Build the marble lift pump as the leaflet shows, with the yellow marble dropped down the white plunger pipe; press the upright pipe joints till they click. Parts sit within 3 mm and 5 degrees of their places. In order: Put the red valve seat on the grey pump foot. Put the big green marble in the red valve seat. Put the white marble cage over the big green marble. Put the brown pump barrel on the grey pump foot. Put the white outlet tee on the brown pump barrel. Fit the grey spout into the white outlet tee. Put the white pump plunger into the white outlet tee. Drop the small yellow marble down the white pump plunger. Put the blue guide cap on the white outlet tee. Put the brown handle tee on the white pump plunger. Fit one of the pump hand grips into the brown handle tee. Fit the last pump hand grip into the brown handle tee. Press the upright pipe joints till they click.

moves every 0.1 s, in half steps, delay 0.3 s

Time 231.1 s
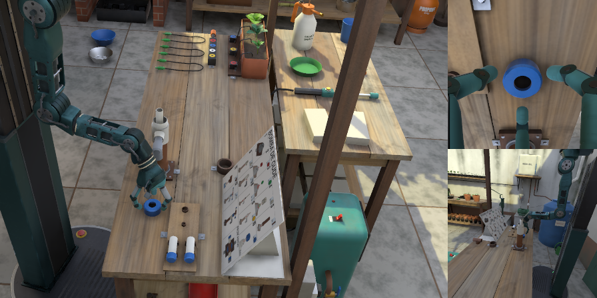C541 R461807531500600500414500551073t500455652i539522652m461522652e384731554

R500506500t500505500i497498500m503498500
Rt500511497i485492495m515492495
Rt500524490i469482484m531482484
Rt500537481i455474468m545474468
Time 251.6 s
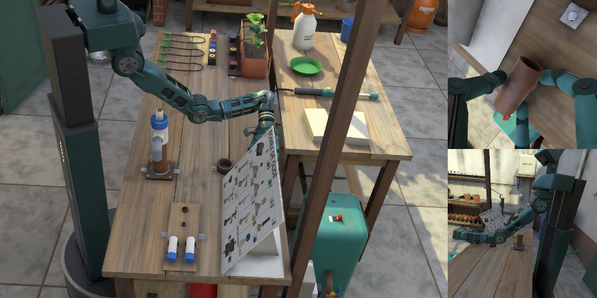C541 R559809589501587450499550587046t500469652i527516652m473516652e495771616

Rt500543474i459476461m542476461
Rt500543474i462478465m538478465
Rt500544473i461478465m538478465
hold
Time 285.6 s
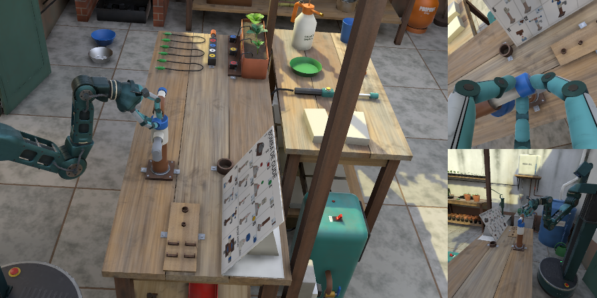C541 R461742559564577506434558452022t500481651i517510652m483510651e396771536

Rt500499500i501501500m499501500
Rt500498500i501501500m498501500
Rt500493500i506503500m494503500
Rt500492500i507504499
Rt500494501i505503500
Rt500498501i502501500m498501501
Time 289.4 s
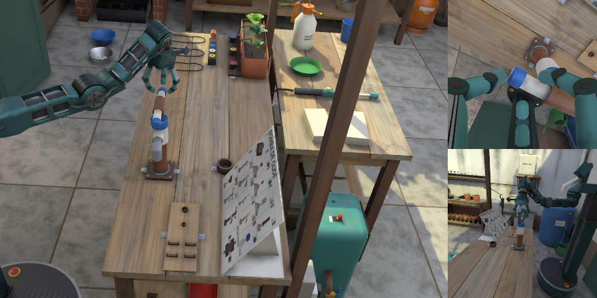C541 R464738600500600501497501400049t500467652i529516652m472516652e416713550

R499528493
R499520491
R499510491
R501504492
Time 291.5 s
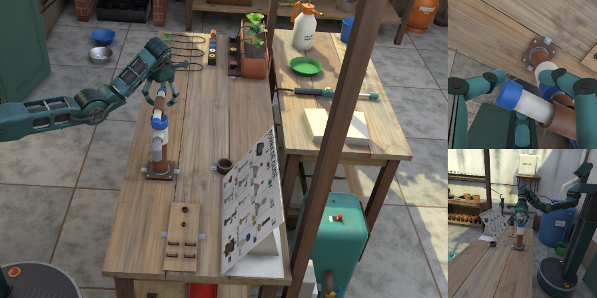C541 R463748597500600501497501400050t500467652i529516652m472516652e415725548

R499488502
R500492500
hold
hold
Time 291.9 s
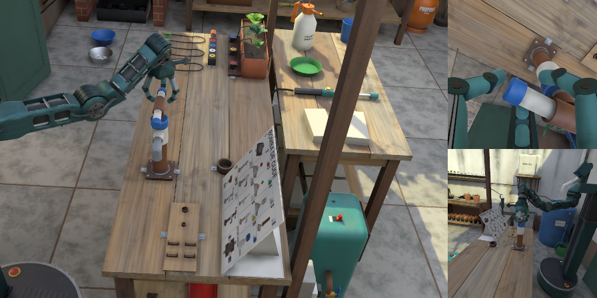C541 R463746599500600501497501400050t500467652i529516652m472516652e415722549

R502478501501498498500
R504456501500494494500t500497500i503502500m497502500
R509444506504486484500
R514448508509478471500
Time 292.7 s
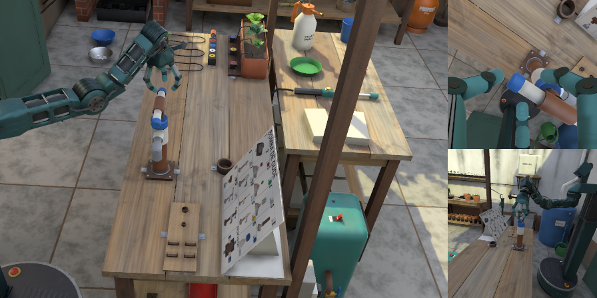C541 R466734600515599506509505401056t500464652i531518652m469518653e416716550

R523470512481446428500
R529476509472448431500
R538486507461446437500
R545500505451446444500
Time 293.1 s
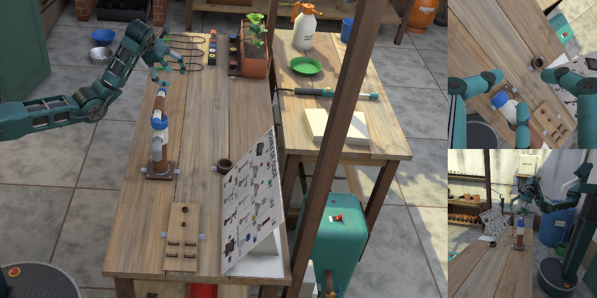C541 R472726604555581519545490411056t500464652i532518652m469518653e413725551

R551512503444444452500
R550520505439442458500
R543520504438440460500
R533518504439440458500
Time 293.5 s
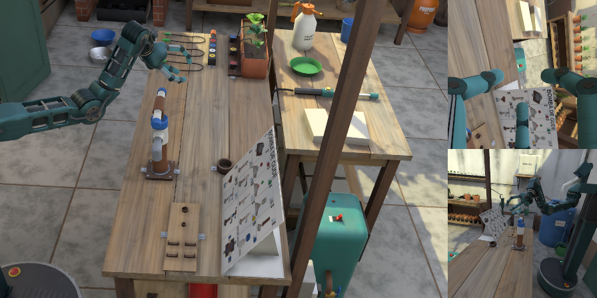C541 R481723605578558525560444443056t500464652i532518652m469518653e411728553

R517508500439442454500
R501498498438446450500
R484488491437454447500
R466484482434462445500
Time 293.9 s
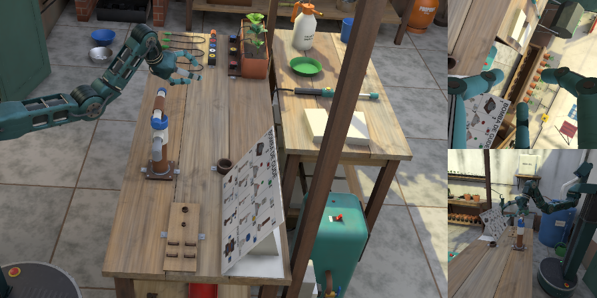C541 R490727606581547536550413501056t500464652i532518652m469518653e412725554

R446484468431472447500
R427488456431482451500
R413498444435492459500
R403508435438500467500
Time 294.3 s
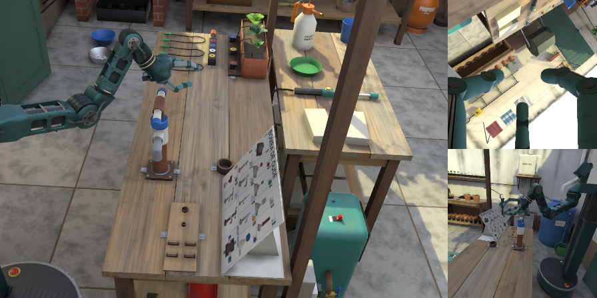C541 R486724603583534543507415553056t500464652i532518652m469518653e406735556

R403522429447508477500
R407534426455512484500
R418550424461514491500
R432562423464516494500
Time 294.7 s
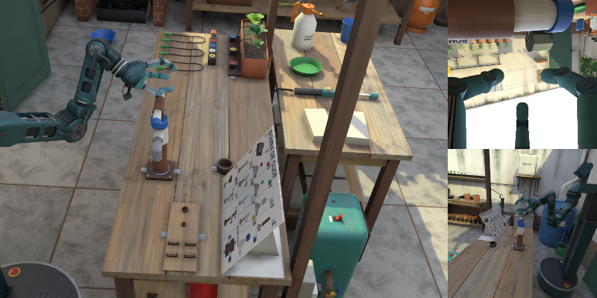C541 R467724591590529534484449585056t500464652i532518652m469518653e393753559

R451576424468514498500
R467586426472512500500
R487594430473510502500
R501596438476508506500
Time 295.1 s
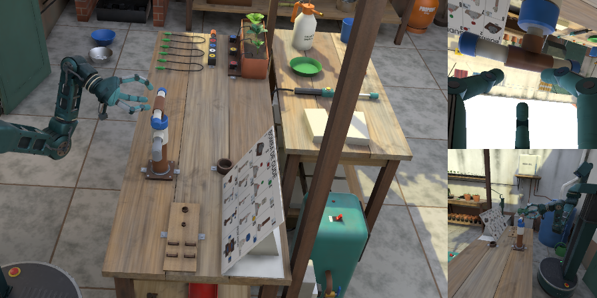C541 R451735574594530517490476596056t500464652i532518652m469518653e379769555

R514592449480506507500
R521580463484506507500
R522556477490504504500
R518534488
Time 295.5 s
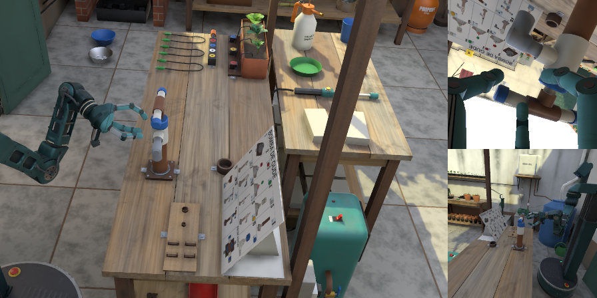C541 R449755560594534505497493600056t500464652i532518652m469518653e371783541

R511516494499500502500
R503506497499500502500
R500500500
hold
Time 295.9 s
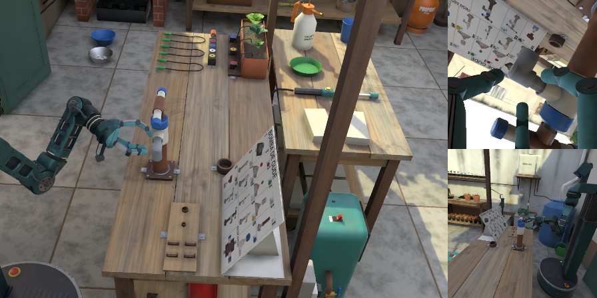C541 R453766555593537501499500600056t500464652i532518652m469518653e369787533

hold
hold
R514506501
R529510503
R535514505
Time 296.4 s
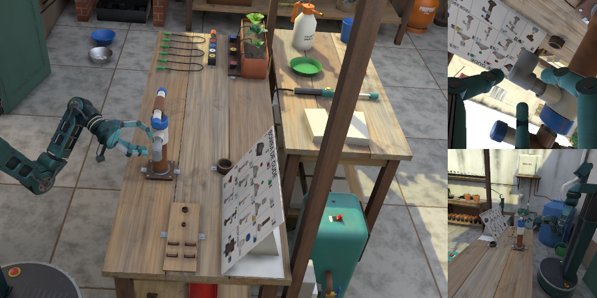C541 R453766555593538501499500600056t500464652i532518652m469518653e369787533

R532514506
R524510505
R515504506
R507502505
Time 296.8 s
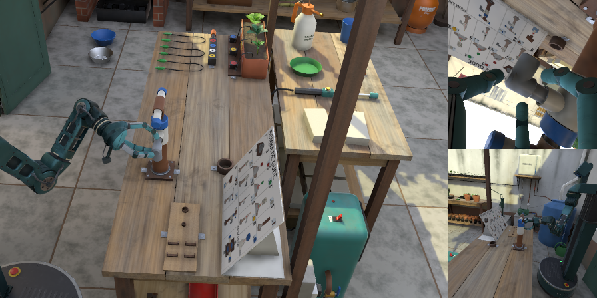C541 R459768556593538501499500600056t500464652i532518652m469518653e371787533

R503500503
R501498503
hold
R499498504
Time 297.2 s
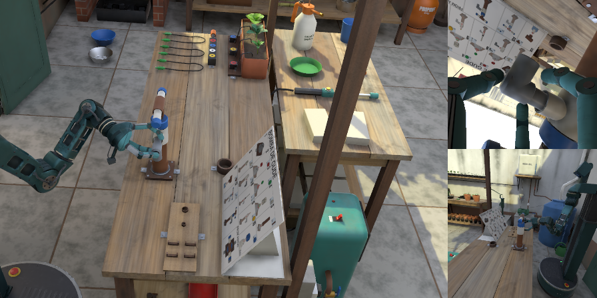C541 R462769557593538501499500600056t500464652i532518652m469518653e372786534

hold
hold
hold
Rt500501500
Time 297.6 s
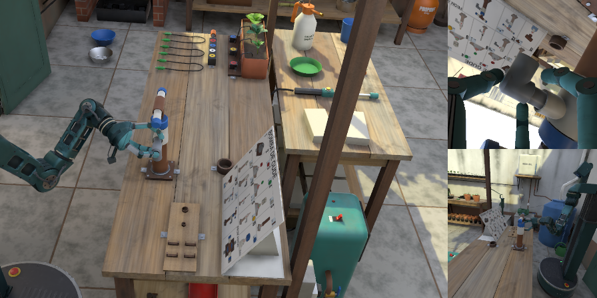C541 R462769558593538501499500600057t500463653i532518652m469518653e373785534

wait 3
R501500498
R501502498t500502500
hold
R499502497
R499500497
R501500496t500500499
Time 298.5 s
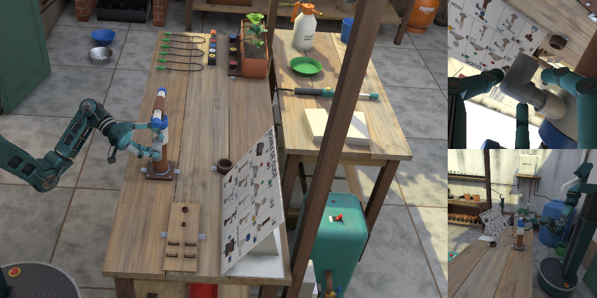C541 R462769558593538501499500600056t500464653i532518652m469518653e373785534

R501500496t500499500
Rt500499500
hold
hold
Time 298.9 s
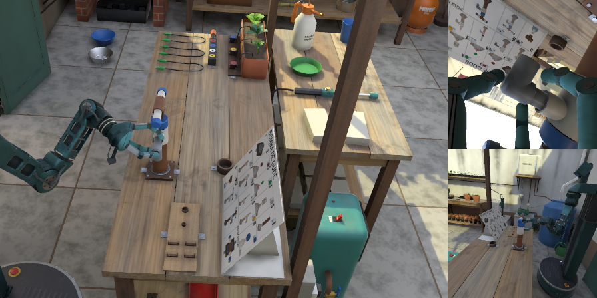C541 R462769557593538501499500600056t500465652i532518652m469518653e373786534

R478494500504500500500
R456492502512500498500t500503500i498499500m503499500
R445504508528496500500t500504499i496498499m505497499
R449522514547494501500t500512496i485491495m515491494
R455542521569494506500t500502500i498499500m502499500
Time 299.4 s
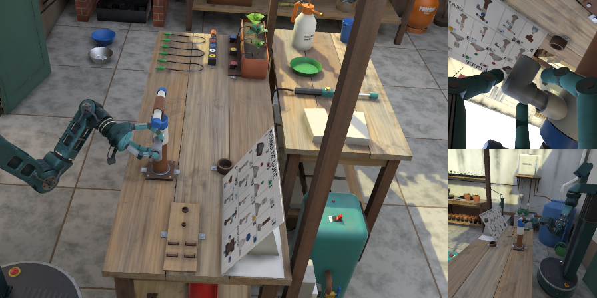C541 R461769557593538502499499600056t500464653i532518652m469518653e372786533

R464554526584498512500t500497502i503501502m496502502
R474556528591504521500t500494502m493504503
R481550525593510526500
R487538521591518532500
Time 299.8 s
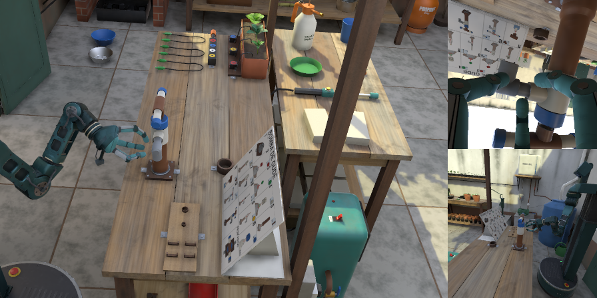C541 R450773560592536516496467594036t500472650i523513650m478513650e365790528

R493528517589524536500
R501516513586530539500
R503508510582534543500
R501498507578538546500
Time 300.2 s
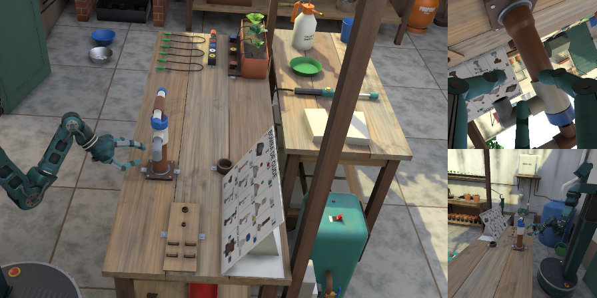C541 R445783566588534533512417554050t500466652i529517653m472516653e362793521

R500492504575542549500
R499484502571544554500
R497478501568546555500
R493470497563550558500
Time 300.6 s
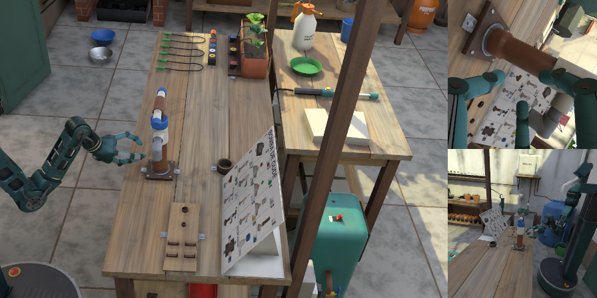C541 R445785568586540533545411493050t500466652i529517653m472516653e366792519

R487462495556552559500
R485452494552556558500
R484446491549562554500
R485436490547568549500
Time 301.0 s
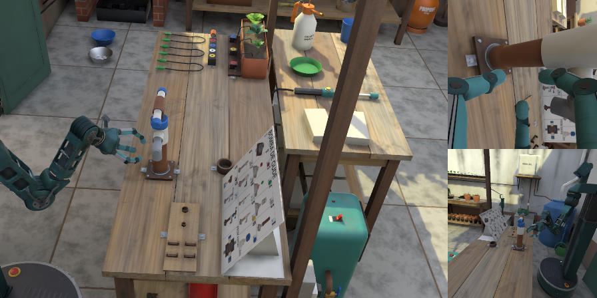C541 R444782568577557528560450438050t500466652i529517653m472516653e374790519

R488430491548572543500
R494422493551576533500
R500418494552578525500
R509416493555578520500
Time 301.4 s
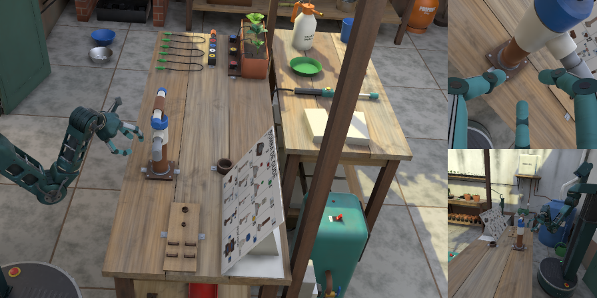C541 R441770566562575522534499406050t500466652i529517653m472516653e383785522

R520416493554576515500
R539418488545572511500
R558422484533568513500
R564438485515556517500
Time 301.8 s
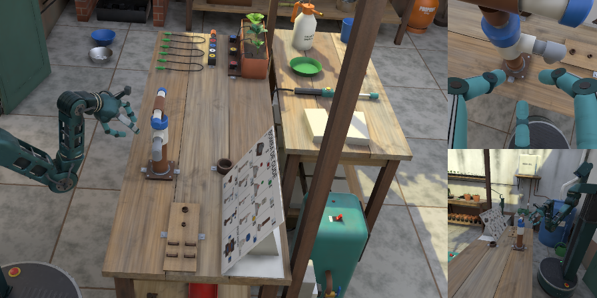C541 R441754564557580519478537410050t500466652i529517653m472516653e391778529

R560458485499542519500
R543480489492526514500
R527494491492514510500
R512500496494506504500
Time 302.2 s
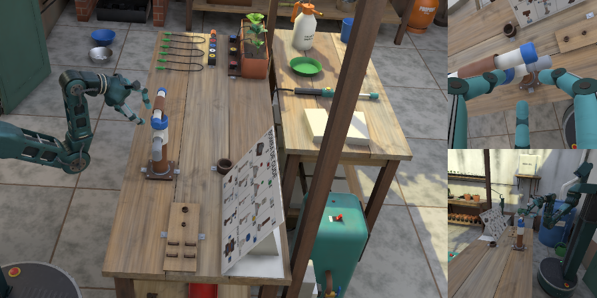C541 R451738561556582512437552442050t500466652i529517653m472516653e400765539

hold
hold
R506516500
R514530501
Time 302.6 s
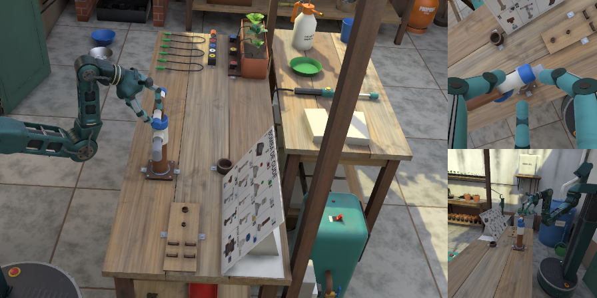C541 R458735559550587501425543449050t500466652i529517653m472516653e404757542

R517540500
R517540500
R514538503
R509534506
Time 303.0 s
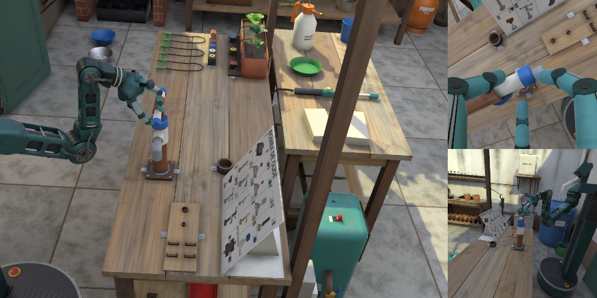C541 R459738560550587500426543449050t500466652i529517653m472516653e403760541

R505526509
R503516508
R501506507
R500502506
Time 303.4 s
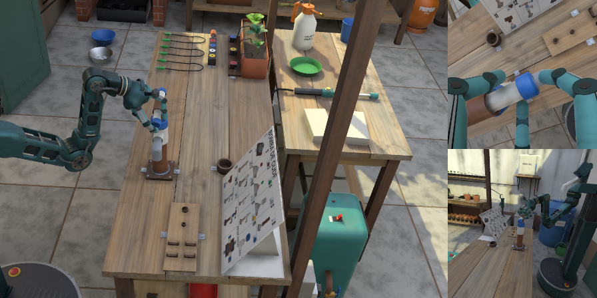C541 R462746560550587500426543449050t500466652i529517653m472516653e400765538

R498498506
R499496504
hold
R501498503
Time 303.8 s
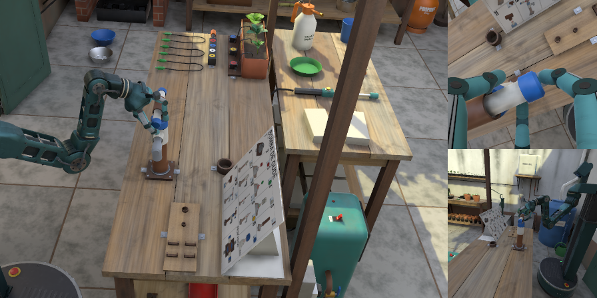C541 R463748562550587500426543449050t500466652i529517653m472516653e399767538

hold
hold
R500502500
hold
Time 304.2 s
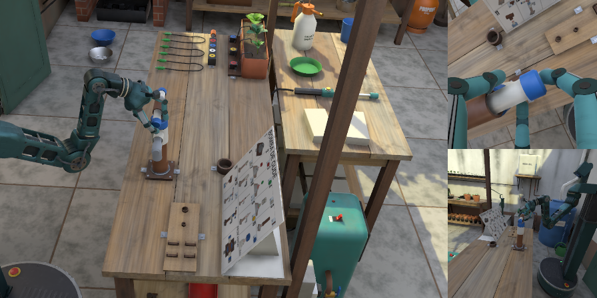C541 R463748562550587500426543449050t500466652i529517653m472516653e399766539

R499504497
R500504494
R501500492
R499496491
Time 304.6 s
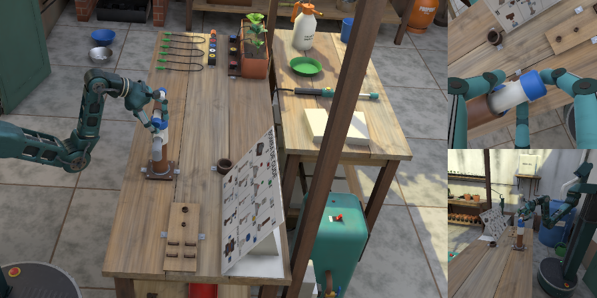C541 R463748563550586500426543449050t500466652i529517653m472516653e399766539

R499490491
R501484492
R500484496
R499488497
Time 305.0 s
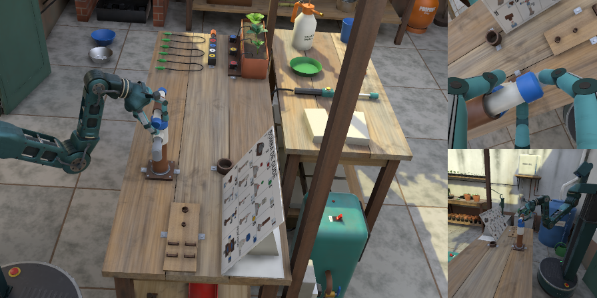C541 R463748561550586500426543449050t500466652i529517653m472516653e399767538

hold
hold
hold
R493484501
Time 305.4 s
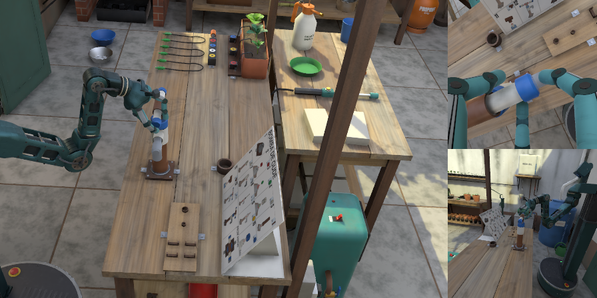C541 R463745560550586500426543449050t500466652i529517653m472516653e401765538

R485468500t500498500i503501500m497502500
R483454500501500498500t500492500i507504500m492504500
R483446500502500494500t500487500i512507500m488507500
R487432499507500488500t500486500i512507500m488507500
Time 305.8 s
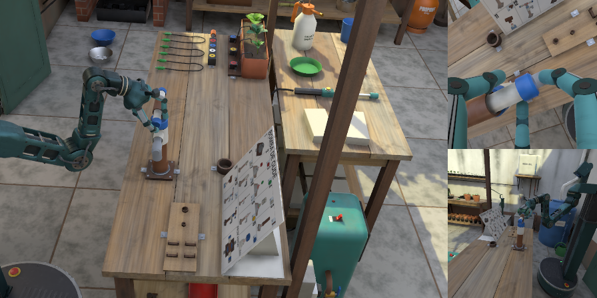C541 R462744560550587500426543449050t500466652i529517653m472516653e401764539

R491422501509500482500
R494416500511500478500
R496420499511500478500
R497436497509500482500
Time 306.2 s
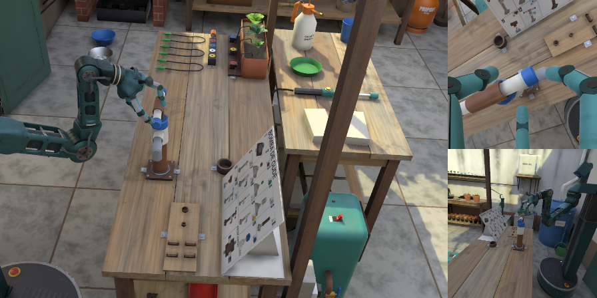C541 R459733560554584502428548450074t500454652i539523653m461523653e404757543

R497458497507500488500
R498478499
hold
hold
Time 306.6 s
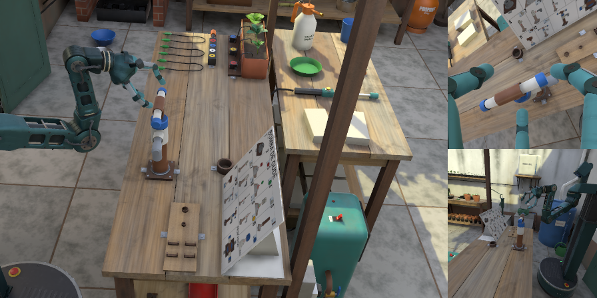C541 R458716560566575508436561454083t500450652i543525653m457525653e407750546

hold
hold
hold
hold
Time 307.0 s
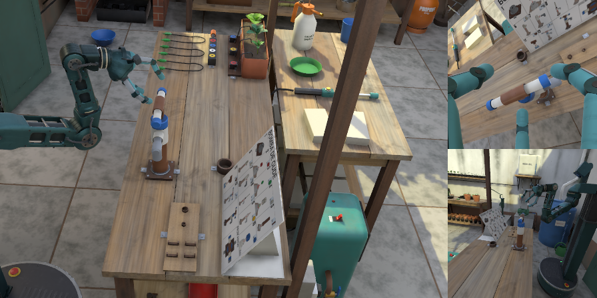C541 R458714560568573510437564455083t500450652i543525653m457525653e408749546

hold
hold
hold
hold
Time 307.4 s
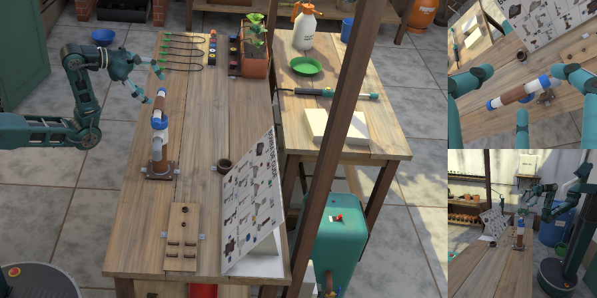C541 R458714560568573510437564455083t500450652i543525653m457525653e408749546

hold
hold
hold
hold
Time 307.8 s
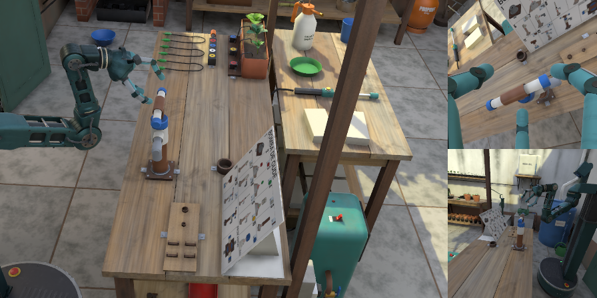C541 R458714560567573510437564455083t500450652i543525653m457525653e408749546

done
